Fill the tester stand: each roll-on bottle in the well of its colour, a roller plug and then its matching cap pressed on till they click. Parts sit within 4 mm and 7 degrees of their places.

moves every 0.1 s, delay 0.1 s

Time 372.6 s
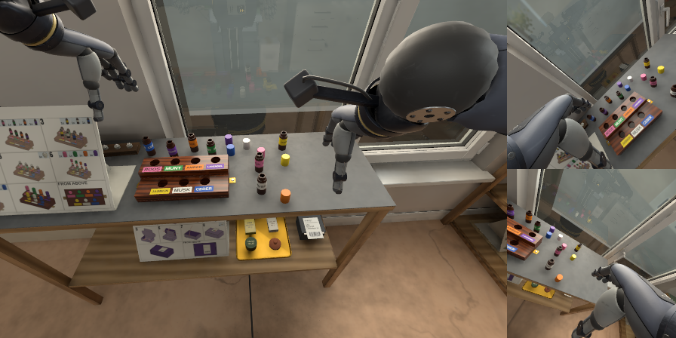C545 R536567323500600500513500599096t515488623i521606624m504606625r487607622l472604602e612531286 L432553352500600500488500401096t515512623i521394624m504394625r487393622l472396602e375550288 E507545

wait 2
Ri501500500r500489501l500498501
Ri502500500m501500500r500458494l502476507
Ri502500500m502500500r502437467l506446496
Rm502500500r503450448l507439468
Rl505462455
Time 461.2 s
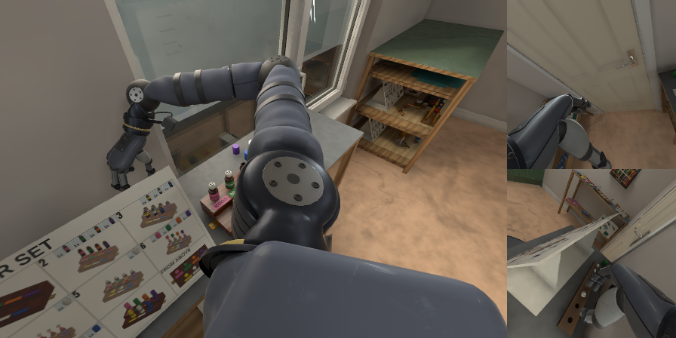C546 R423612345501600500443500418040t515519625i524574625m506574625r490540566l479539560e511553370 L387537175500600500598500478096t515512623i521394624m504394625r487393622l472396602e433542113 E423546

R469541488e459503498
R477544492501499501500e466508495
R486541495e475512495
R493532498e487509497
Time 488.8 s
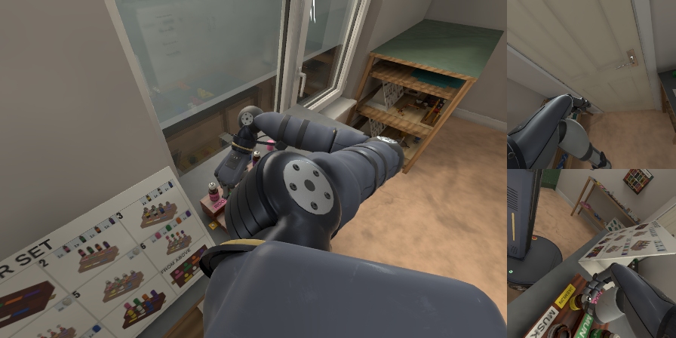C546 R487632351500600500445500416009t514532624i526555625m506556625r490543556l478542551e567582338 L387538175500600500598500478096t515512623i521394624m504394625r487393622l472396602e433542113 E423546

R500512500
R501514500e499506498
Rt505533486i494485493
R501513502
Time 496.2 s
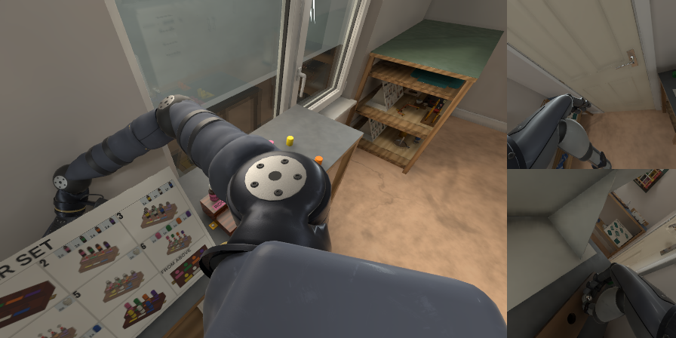C546 R385648313500600500460500408011t515531624i524557626m507558625r491540558l479540553e460565354 L387538175500600500598500478096t515512623i521394624m504394625r487393622l472396602e433542113 E423546

R503460501e509478509
R506450502e514473511
R511447504r500502499l500501499e517473512
R515448506e521475512
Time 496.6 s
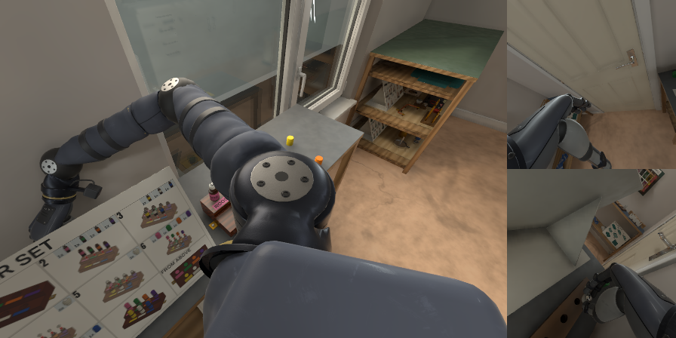C546 R386630314500600500460500408011t515531624i524557626m507557625r490541557l479541551e466554359 L387538175500600500598500478096t515512623i521394624m504394625r487393622l472396602e433542113 E423546

R519450508e526478513
R523452511e530481513
R528454512e532482512
R532458513
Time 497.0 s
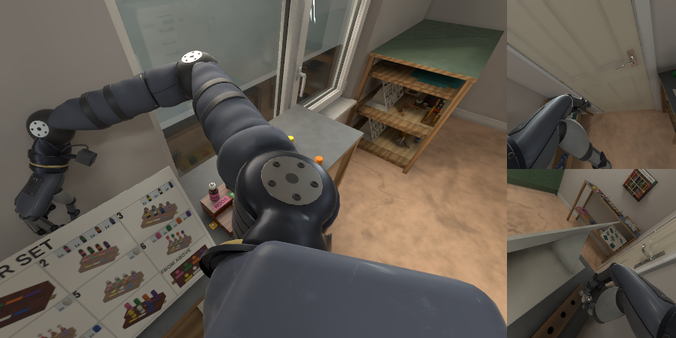C546 R395608318499600500460500408011t515531624i524557626m507557625r490543556l478541551e478545364 L387538175500600500598500478096t515512623i521394624m504394625r487393622l472396602e433542113 E423546

R535460515
R537463517
R540468518
R542471518500501499500
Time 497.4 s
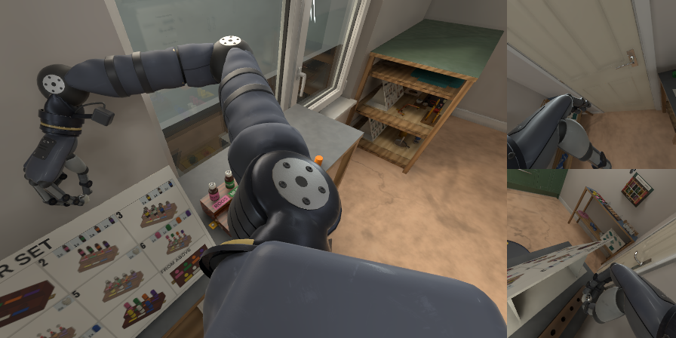C546 R411591325499600500460500408011t515531624i524557626m507557625r490543556l478541551e496544369 L387537175500600500598500478096t515512623i521394624m504394625r487393622l472396602e433542113 E423546

R544475519
R546479520499502499500
R548483521499502499500
R549486521500502500500
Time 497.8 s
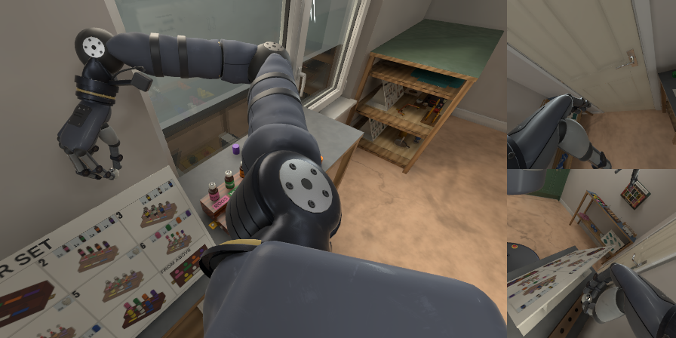C546 R430581333500600500458500409011t515531624i524557626m507557625r490543556l478541551e516550370 L387537175500600500598500478096t515512623i521394624m504394625r487393622l472396602e433542113 E423546

R549491521500502499500t504521492
R550495522500502499500
R550499522500502499500e540527487
R550504522500502499500
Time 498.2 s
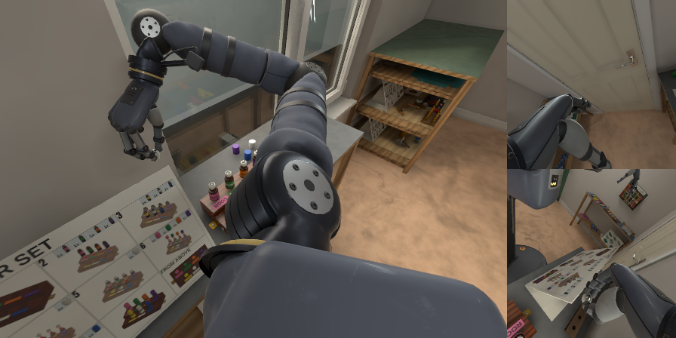C546 R452578342499600500455500411011t515532624i524557626m507558625r490543556l478541551e534560366 L387537175500600500598500478096t515512623i521394624m504394625r487393622l472396602e433542113 E423546

R549510522500502499500
R549516522500502499500
R546522520500502499500
R544527519500502499500e539507473
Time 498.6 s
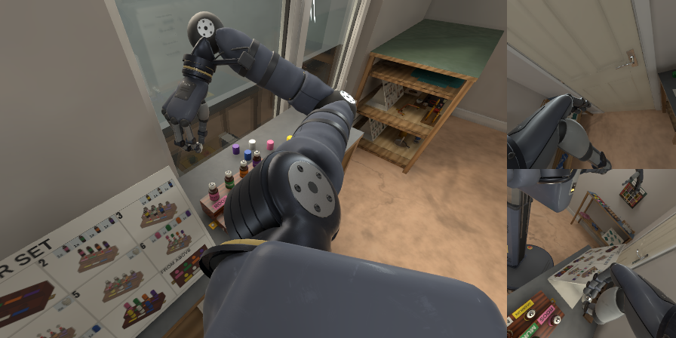C546 R473583351499600500452500412011t515532624i524557626m507558625r490543556l478541551e551571356 L387537175500600500598500478096t515512623i521394624m504394625r487393622l472396602e433542113 E423546

R540532518500502499500e542493471
R537536516500503499500e536491472
R533540514
R528544512501502500500
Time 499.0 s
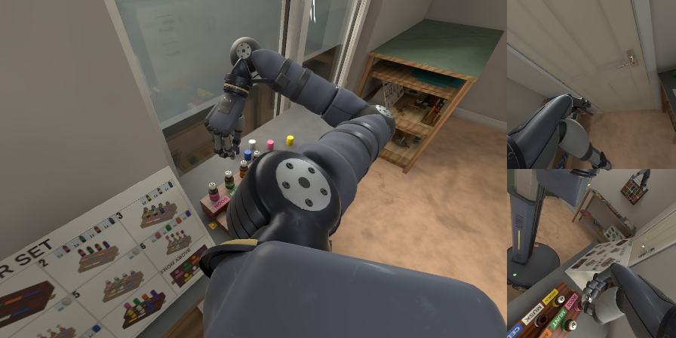C546 R488595358500600500449500414011t515532624i524557626m507558625r490543556l478541551e563569347 L387538175500600500598500478096t515512623i521394624m504394625r487393622l472396602e433542113 E423546

R520548510501502500500
R515548507500502500500e509511486
R509541504500502500500
R504531502
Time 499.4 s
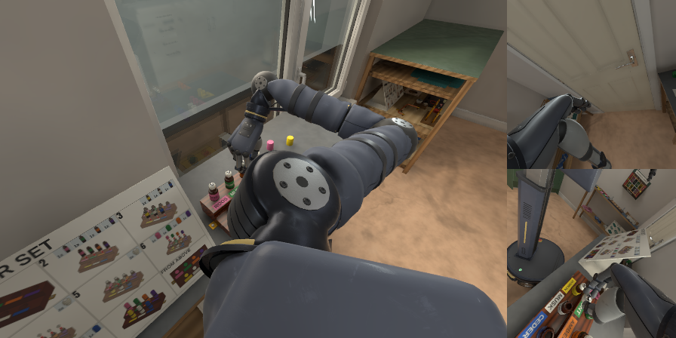C546 R498618362500600499446499416011t515532624i524557626m507558625r490543556l478541551e570573338 L387538175500600500598500478096t515512623i521394624m504394625r487393622l472396602e433542113 E423546

R501520500
R500511500
R500504500500501500500
hold
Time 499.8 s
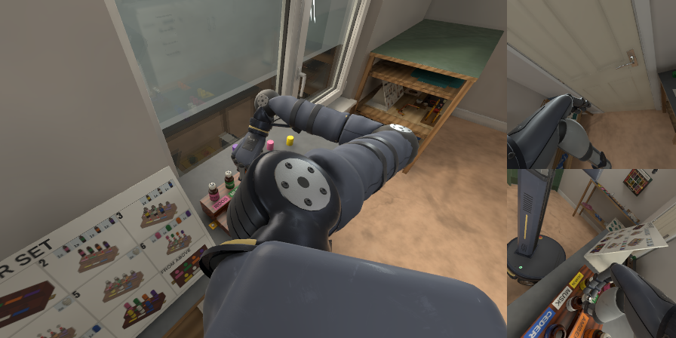C546 R499626363500600500445500416011t515532624i524557626m507558625r490543556l478541551e570574338 L387538175500600500598500478096t515512623i521394624m504394625r487393622l472396602e433542113 E423546

hold
hold
R500505500t504524491i496485494m499490495
R501510500t505532486i495481492m499486493
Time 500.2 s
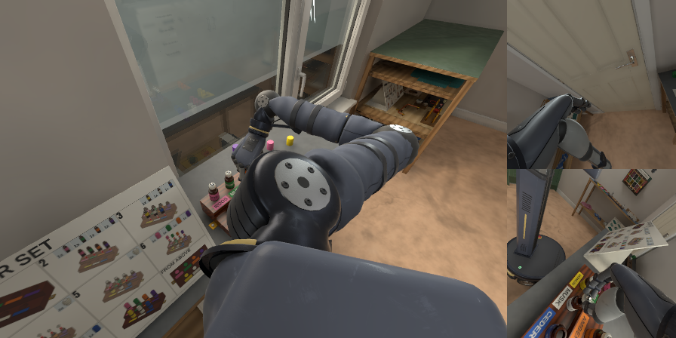C546 R498626363500600500445500417010t515532624i524557626m506557625r490543556l478541551e570574338 L387538175500600500598500478096t515512623i521394624m504394625r487393622l472396602e433542113 E423546

R501512500t506533485i496481491
R500511500i497480491
R500511500t504533485e498505500
R500512500e498505500
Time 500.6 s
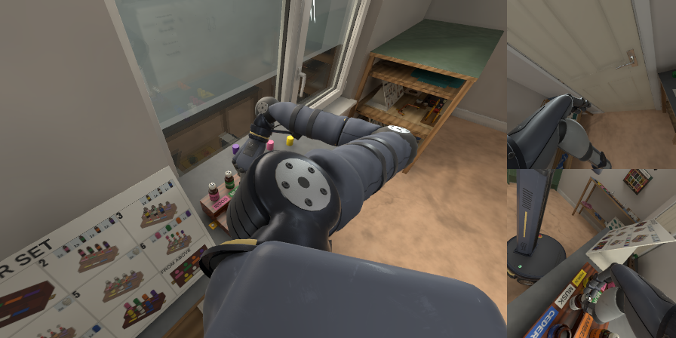C546 R498631363500600500445500417011t518532624i519558626m507557625r490543556l478541551e570576338 L387538175500600500598500478096t515512623i521394624m504394625r487393622l472396602e433542113 E423546

R500512500e499503500
R501515501e499504500
R501514502t500534485m499487493
hold
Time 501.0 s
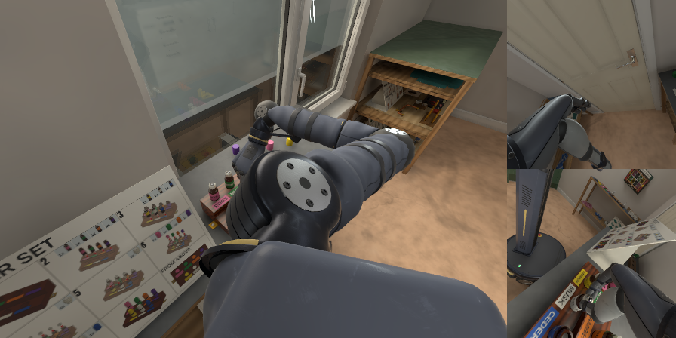C546 R498633363499600500445500417010t520530624i517556625m506555623r490543556l478541551e569576339 L387538175500600500598500478096t515512623i521394624m504394625r487393622l472396602e433542114 E423546

R502512503500500499500
hold
Rt499527490i503485494m499491496
R502509503t499509498i502495499m500497499
R502506503t500499500i499501500m500501500
R501503502t500498500i497502500m500502501
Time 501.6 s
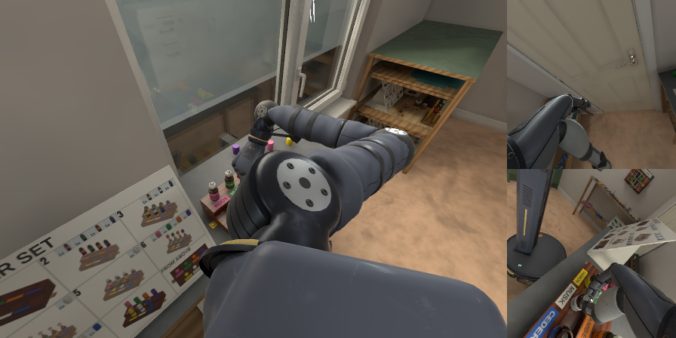C546 R498633363500600500445500416011t520530624i520557626m506555622r490543556l478541551e569576339 L387538175500600500598500478096t515512623i521394624m504394625r487393622l472396602e433542114 E423546

R501501502t500497500i498503500m500503501
R501499501t500496500i499504500m500505501
R501496501t497490500i500515500m501517503r500500503l500500503
R501486500t496492500i502515500m501516502r500499504l500499503
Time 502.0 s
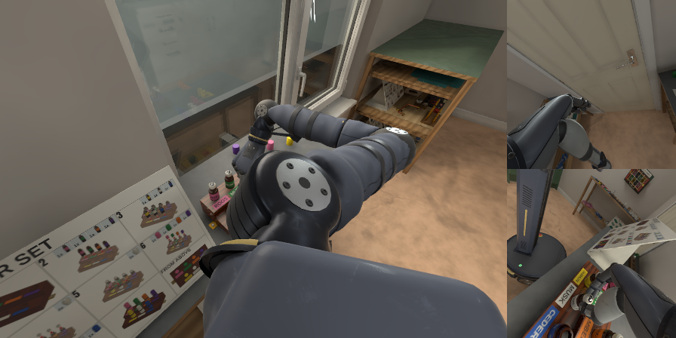C546 R498632363500600500445500417020t520526625i518561626m506559623r490543556l478541551e570575338 L387537175500600500598500478096t515512623i521394624m504394625r487393622l472396602e433542113 E423546

R499475501t496495500i504511500r500498507l501498506
R490468511500498500500t497499500l500499503e491494513
R481467522500497500500r500500503l500500503
R470478533500497500500i502500500r500500502l500500502
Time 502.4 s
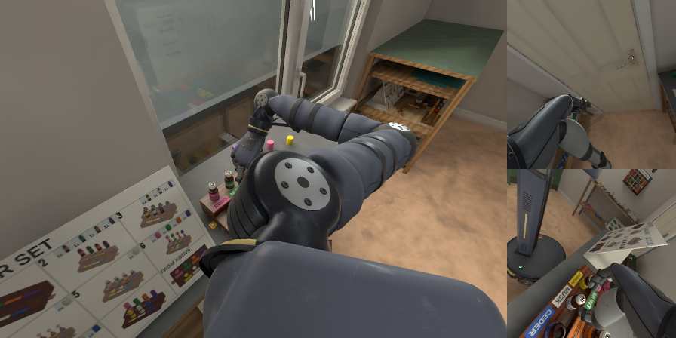C546 R497623365500600500446500416040t516519625i521574626m507574625r490541563l479540556e568574340 L387537175500600500598500478096t515512623i521394624m504394625r487393622l472396602e433542113 E423546

R463491537500496500500r500500502
R457498535500496500500
R453500528500497500500r500500502l500500501
R449500515500497500500
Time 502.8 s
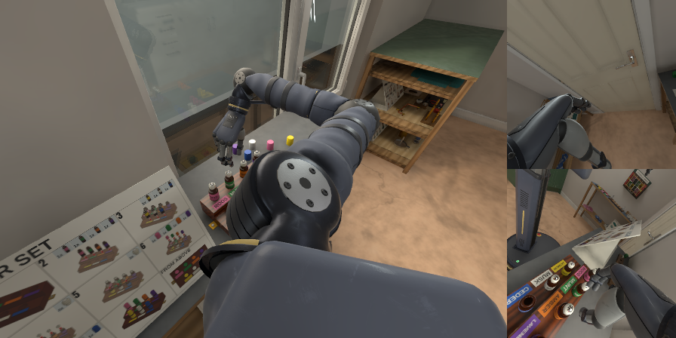C546 R479617380500600499451499413040t516519625i523574626m507574625r490541565l478540558e548566359 L387537175500600500598500478096t515512623i521394624m504394625r487393622l472396602e433542113 E423546

R447500501501496500500
R448500487501496500500l501499501
R451500477501497500500
R454500470500497501500
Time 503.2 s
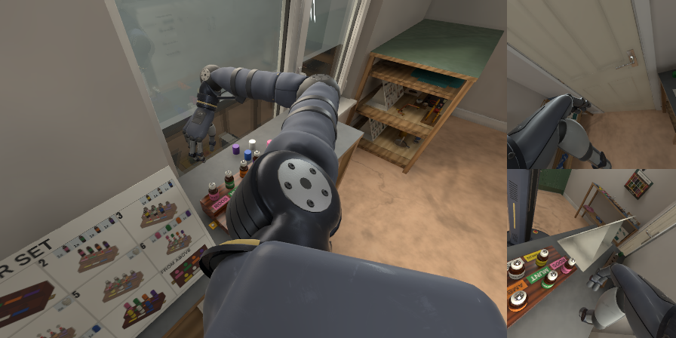C546 R457617379501600500456500410040t515519625i523574626m507574625r490541566l479539560e530558367 L387537175500600500598500478096t515512623i521394624m504394625r487393622l472396602e433542113 E423546

R456500466500497501500
R457500464
R458500463
R459500462
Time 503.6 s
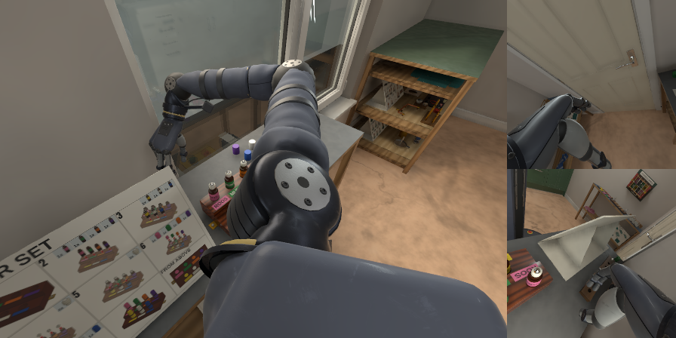C546 R438617365501600500459500409040t515519625i523574626m507574625r490541567l479539560e516553370 L387537175500600500598500478096t515512623i521394624m504394625r487393622l472396602e433542113 E423546

R459499462
R460499462e462489500
R460500461500499501500e460486497
R461500461e458488495
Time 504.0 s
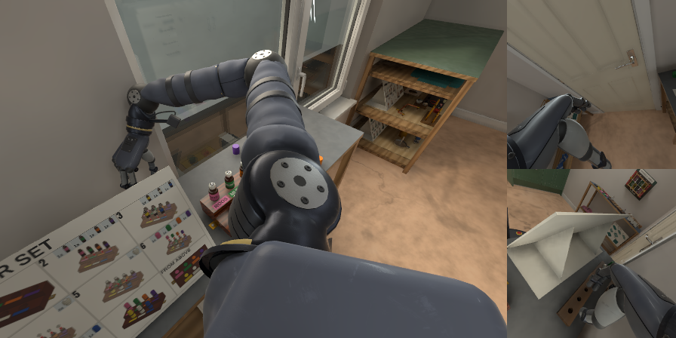C546 R420617348501600500459500409040t515519625i523574626m507574625r490541567l479539560e500548370 L387538175500600500598500478096t515512623i521394624m504394625r487393622l472396602e433542113 E423546

R461499461
R461500461
R461501461
R461501460e456495484
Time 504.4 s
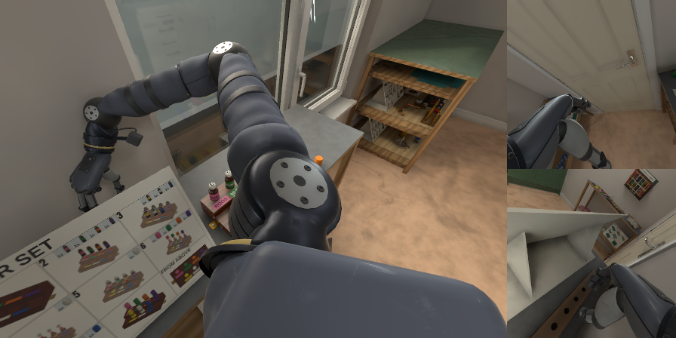C546 R403617331500600500459500409040t516519625i523574626m507574625r490541567l479539560e481545365 L387537175500600500598500478096t515512623i521394624m504394625r487393622l472396602e433542113 E423546

R462503461e455497481
R463510462e457503479
R465520464e459509477
R470530469
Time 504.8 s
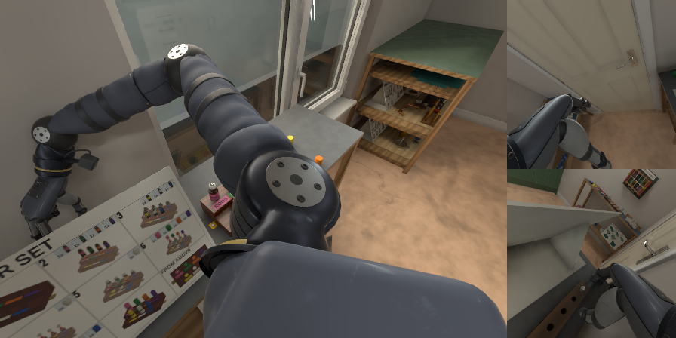C546 R388619316500600500460501409040t515519625i523574626m507574625r490541567l479539560e467545359 L387538175500600500598500478096t515512623i521394624m504394625r487393622l472396602e433542113 E423546

R476536476500499501500e471528481
R486536486
R494531494
R498520498
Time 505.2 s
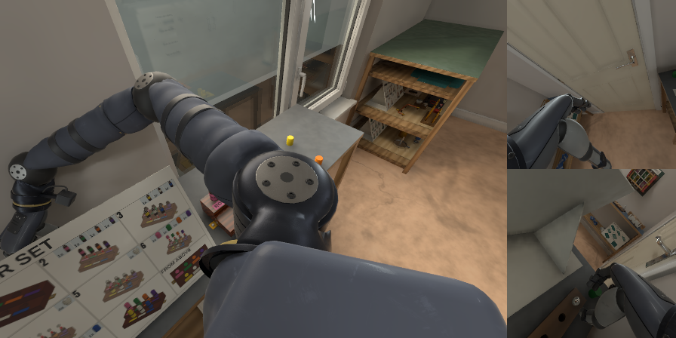C546 R378635305500600500460500408040t515519625i523574626m507574625r490541567l479539560e453557350 L387537175500600500598500478096t515512623i521394624m504394625r487393622l472396602e433542113 E423546

R500511499
hold
R500501501
R500500501
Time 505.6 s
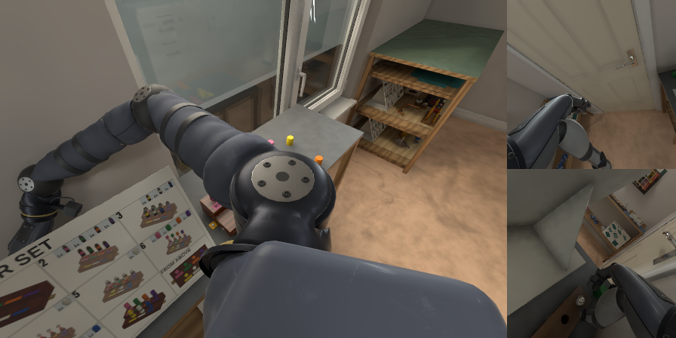C546 R377639305500600500460500408040t515519625i523574626m507574625r490541567l479539560e453559349 L387537175500600500598500478096t515512623i521394624m504394625r487393622l472396602e433542113 E423546

hold
hold
R501508500t500505500i501495500m499496501
R501516501i501494500
R501518501t499505500i500493500m500495500
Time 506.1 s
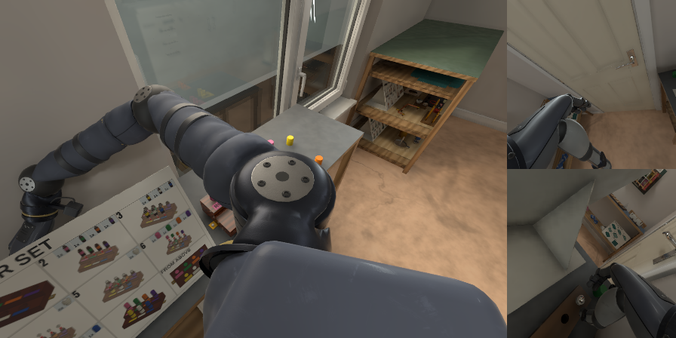C546 R377641305500600500460500408038t516520625i523573626m507573625r490541567l479539560e453559349 L387537175500600500598500478096t515512623i521394624m504394625r487393622l472396602e433542113 E423546

R500514500t499505500i500493500m500494500
R500510499t500505500i500493500m500494500
R500506500t500505500i500493500m500495500
R500503500t500505500i500493500m500494500
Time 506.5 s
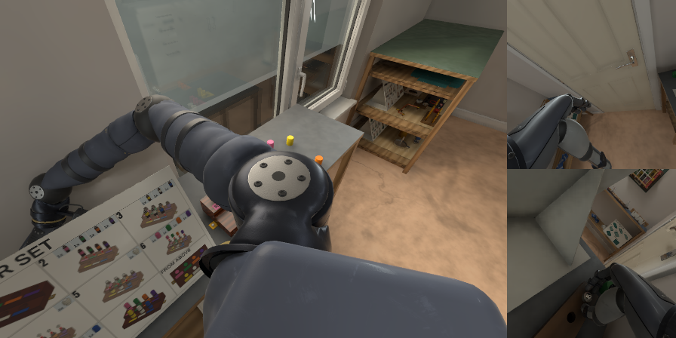C546 R378647305500600500460500408023t515527625i524564626m506566626r490541567l479539560e452564348 L387537175500600500598500478096t515512623i521394624m504394625r487393622l472396602e433542113 E423546

Rt500505500i500493500m500494500
Rt500505500i500492499m500494500
R501502501500500499500t500500499i499498499m500494500
Rt500504499i499495499m500498499
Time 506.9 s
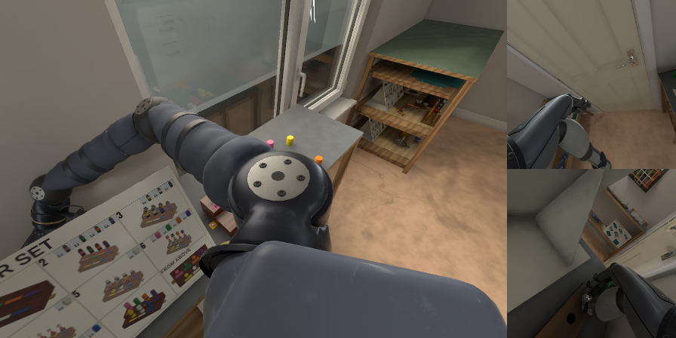C546 R377647305500600500460500408013t515530625i525558627m506559626r490541567l479539560e452564348 L387537175500600500598500478096t515512623i521394624m504394625r487393622l472396602e433542113 E423546

Rt501512497i498492498m500496498r500500498l500501499
Rt502520494i498489496m500494496r500500497l500500497
Rt503524492i497487495m499491495l501500497
R501500501r500500497l501500497
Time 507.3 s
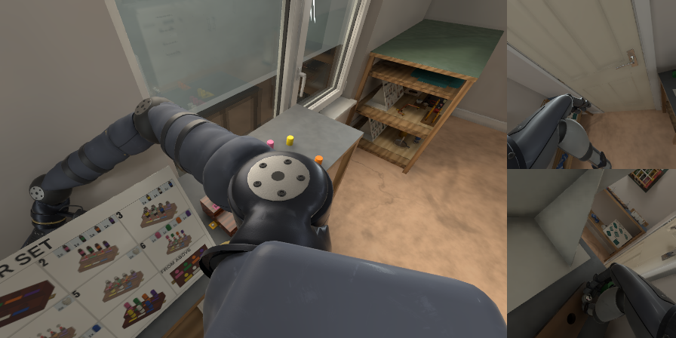C546 R377647305500600500460500408011t514531625i525557626m506558625r490541564l479539558e452564348 L387537175500600500598500478096t515512623i521394624m504394625r487393622l472396602e433542113 E423546

R501489502r500500497l501501497e500490502
R501476502r500500497e505482506
R505462505500501500500r500500497l500500498e509475511
R511455511500501500500r500500497l500500498e517471517
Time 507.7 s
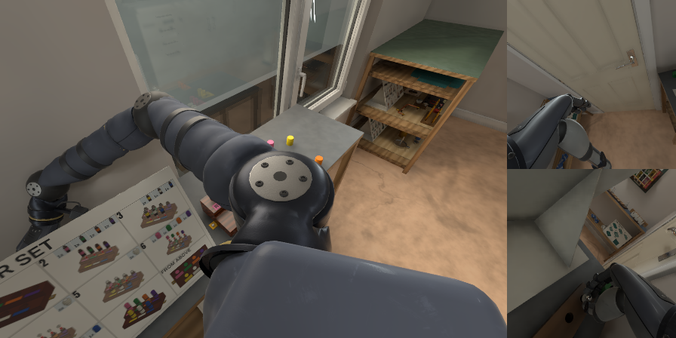C546 R378641305500600500460500408010t514532625i524557626m505558625r490540561l479540555e454558350 L387538175500600500598500478096t515512623i521394624m504394625r487393622l472396602e433542113 E423546

R518453519e526471520
R524458525500501500500r500501497l500501498
R530467530
R533474534
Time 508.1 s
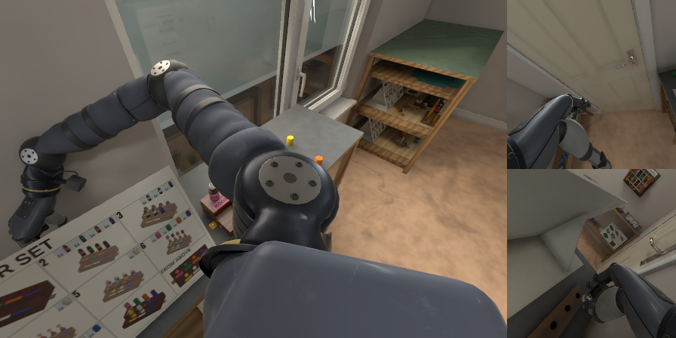C546 R386622314500600500459500409010t514532625i524557626m505558625r491541558l479540552e467548360 L387537175500600500598500478096t515512623i521394624m504394625r487393622l472396602e433542113 E423546

R536482536499501499500m500492496r499501499l500501499e542493519
R537489538
R538495539500501500500
R538499539
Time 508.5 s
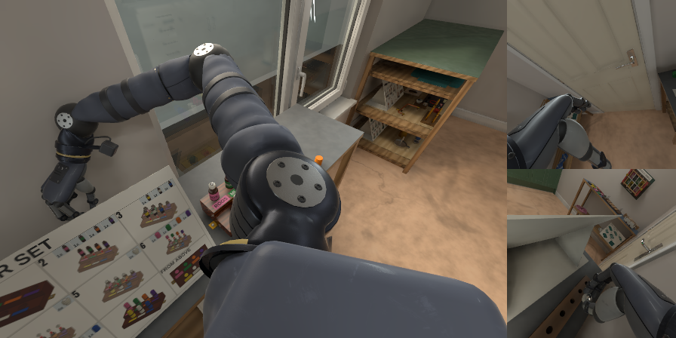C546 R402615330500600500457499410010t514532625i524557626m506558625r490542556l478541551e487547367 L387537175500600500598500478096t515512623i521394624m504394625r487393622l472396602e433542113 E423546

R539500538500501499500
R539500538500501499500e540506506
R539500538e539505503
R539500538500501500500
